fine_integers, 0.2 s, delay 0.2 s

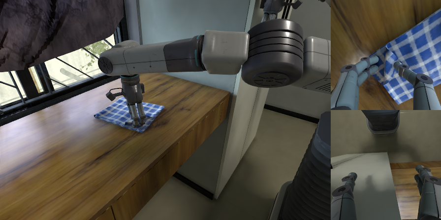R 489 22 1088, 0 0 -100, 0 100 0, 126, tips 0 -75 146, 12 74 147, -12 74 147. L 756 499 859, 2 -1 -100, 91 -42 2, 33, tips 0 26 145, 12 -24 147, -12 -25 146. Camera 310 869 1250, 54 -66 -53, -78 -62 -2
48922,2210,108776,-5,-31390,45,12610,0,-7487,14559,1151,7361,14675,-1152,7361,14675,75568,49874,85938,26308,16906,172,3338,0,2595,14538,1152,-2420,14661,-1151,-2487,14626

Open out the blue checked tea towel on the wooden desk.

48954,2182,108761,-5,-31399,26,12610,0,-7487,14559,1151,7360,14675,-1152,7360,14675,72537,45686,85710,23590,20552,169,3461,0,2638,14511,1152,-2680,14693,-1151,-2465,14611
